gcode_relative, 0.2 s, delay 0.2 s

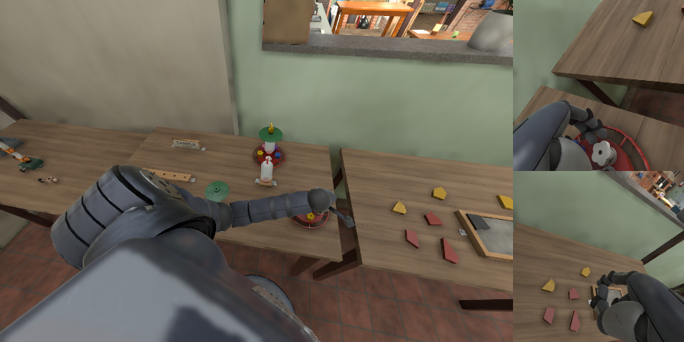R 544 -278 1241, 0 0 -100, 100 0 0, 0, tips 33 78 94, 29 110 122, 5 40 64, -10 38 58, -22 37 54. L 521 51 849, 0 0 -100, -100 8 0, 35, tips 15 -21 124, 24 -71 125, 5 -72 125, -10 -42 59, -22 -41 54. Base. Head 41 52. Camera 107 49 1505, 46 41 -79, 66 -75 0

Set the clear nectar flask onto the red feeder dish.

T2 G91 G1 X-0.7 Y22.1 Z20.6 A0.0 B0.0 C3.5 S61.3
T2 M100 (thumb) 0.9 8.4 -0.1
T2 M100 (index) 0.6 -9.1 0.1
T2 M100 (middle) -0.3 -10.3 0.3
T2 M100 (ring) 0.0 0.3 1.2
T2 M100 (little) 0.2 -0.4 1.2
